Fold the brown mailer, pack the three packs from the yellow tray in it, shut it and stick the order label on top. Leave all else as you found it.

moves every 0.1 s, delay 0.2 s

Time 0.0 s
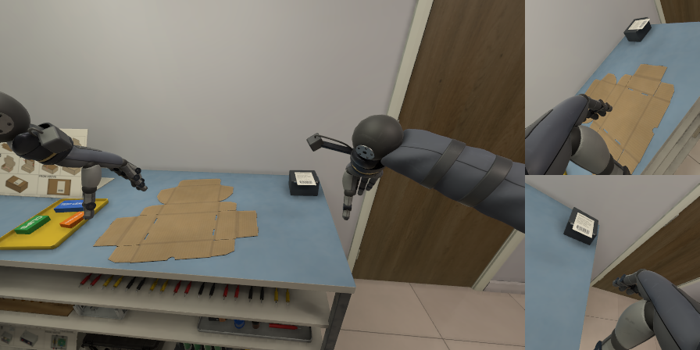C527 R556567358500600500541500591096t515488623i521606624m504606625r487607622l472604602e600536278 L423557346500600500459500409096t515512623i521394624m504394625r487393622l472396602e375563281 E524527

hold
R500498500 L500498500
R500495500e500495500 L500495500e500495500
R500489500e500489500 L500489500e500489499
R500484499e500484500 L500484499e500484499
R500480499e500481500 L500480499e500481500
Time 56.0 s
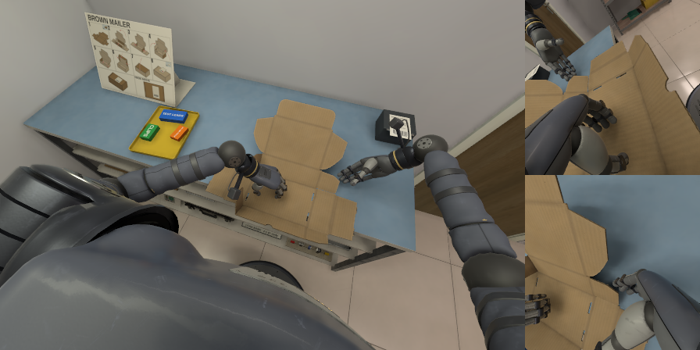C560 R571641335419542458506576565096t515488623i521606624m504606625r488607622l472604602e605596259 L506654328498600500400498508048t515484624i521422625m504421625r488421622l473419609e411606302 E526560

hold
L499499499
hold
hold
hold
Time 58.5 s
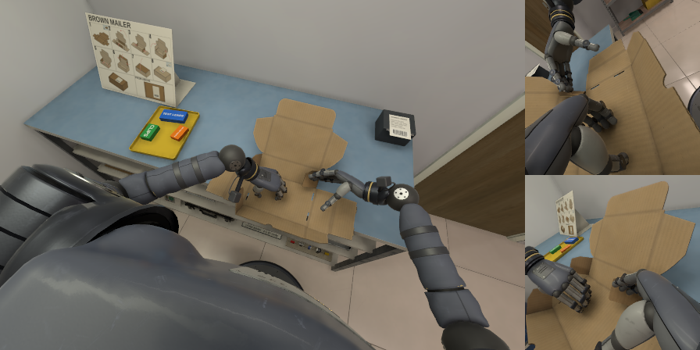C560 R545644326417553482482506598096t515488623i522604625m504606625r487606622l472604602e598614232 L507658328500600500400500507047t515484624i521423625m504422625r488421622l473419609e411607301 E526560

R502501499499500500500
R521490488494502497500 Lt499502500
R526479479493502496500 Li501492500
R518473475496502497500e527487476
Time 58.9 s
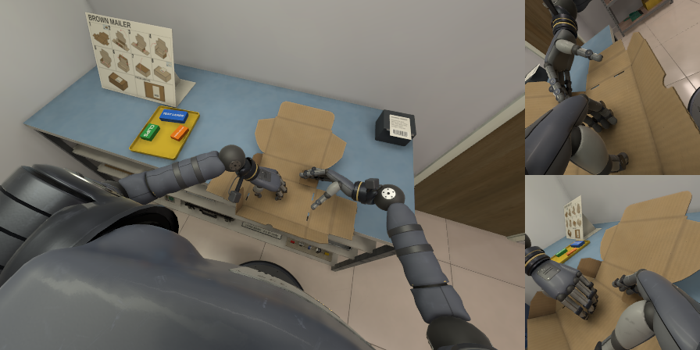C560 R541644327416552482481503598096t515488623i521604625m504606625r488607622l472604602e594617234 L507658327500600500400500507047t515484624i521423626m504421625r488421622l473419609e411607301 E526560

R507476477504503497500 Li501491500
R500483480511503496500 Lt500501500
R498489482515504495500 L498508500
R498494484517504495500
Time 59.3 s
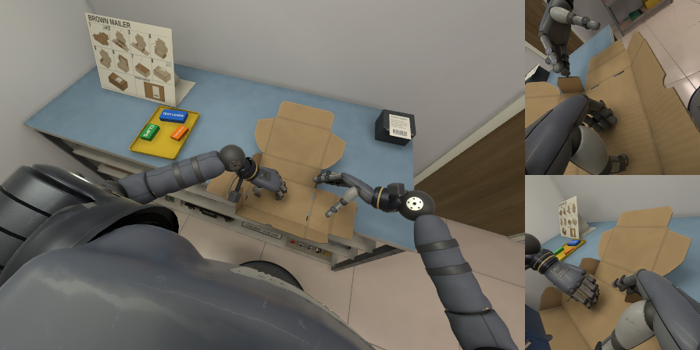C560 R547635317419557486486503599096t515488623i521604625m504606625r488607622l472604602e603612223 L507658328500600500400500507049t514485624i521421625m504422625r488421622l473419609e411607301 E526560

R497497483518504495500
R497499483518504495500 Li500495501m500498501
R496500482518504495500 Lt501501500
R495501482518504495500
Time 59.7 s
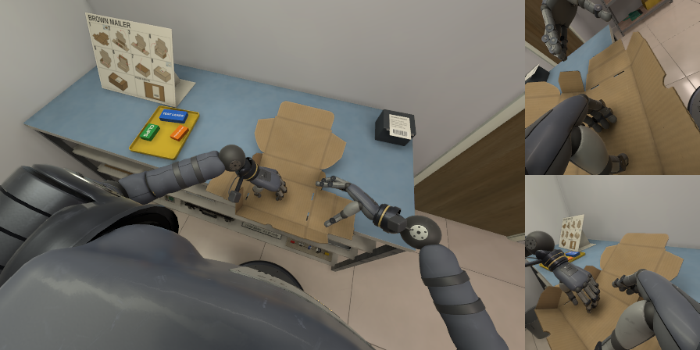C560 R546632310424564507491479597096t515488623i521604625m504606625r488607622l472604602e603612208 L507658328500600500400500508049t514485624i521420625m504422625r488421622l473419609e411607301 E526560

R495503482517505495500 Li500496500
R495504482517504495500 Lt500499500m501498501
R495505482518504494500
R495506484517504495500 Li499497500
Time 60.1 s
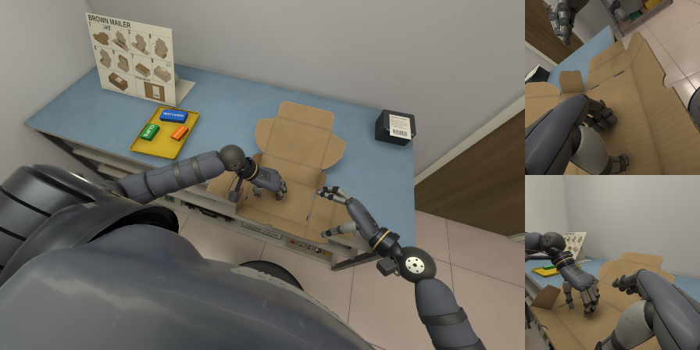C560 R544633302430565529495455589096t515488623i521604625m504606625r488607622l472604602e598611192 L507658328500600500400500508050t515486624i521420626m504422625r488421622l473419609e411607301 E526560

R497504491510503497500 Li499497501
Li499498501
R501501501 Lt500499500
R501501501500499500500 Lm500498501
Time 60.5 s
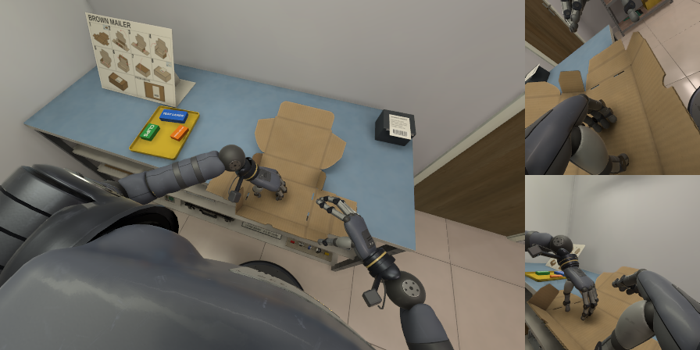C560 R543634298436562545496439579096t515488623i521604625m504606625r488607622l472604602e586611181 L507658328500600500400500507050t515485624i521420626m504421625r488421622l473419609e411607302 E526560

Li499498500
Li499498500
Li499499500
hold
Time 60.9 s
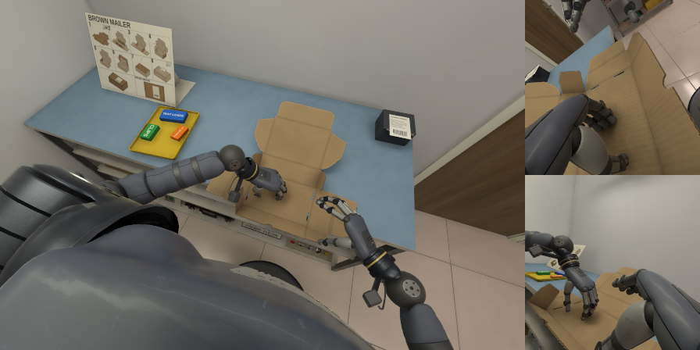C560 R543634297435562545495438579096t515488623i521604625m504606625r488607622l472604602e586611180 L507658328500600500400500508049t515485624i521420626m504422625r488421622l473419609e411607301 E526560

R501501502
hold
Li499500500
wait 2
R498504494507502498500 Lt501499500
R497507487515504495500 Li500501500
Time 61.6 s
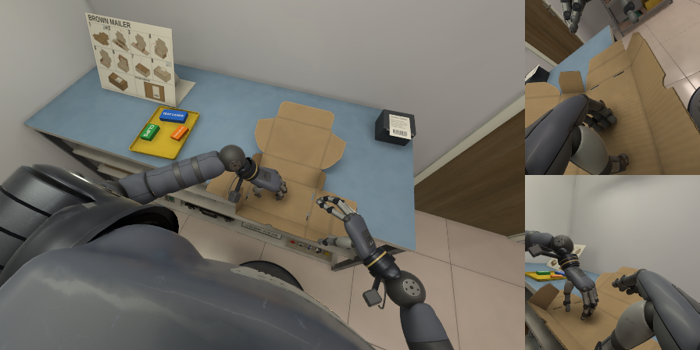C560 R543634298435562545495438579096t515488623i521604625m504606625r488607622l472604602e586611181 L507658328500600500400500508049t515485624i521420625m504422625r488421622l473419609e411607301 E526560

R496509484518505494500
R497509486518505494500 Lm500496501
R499511489518504494500
R501512491518504494500 Li499502500
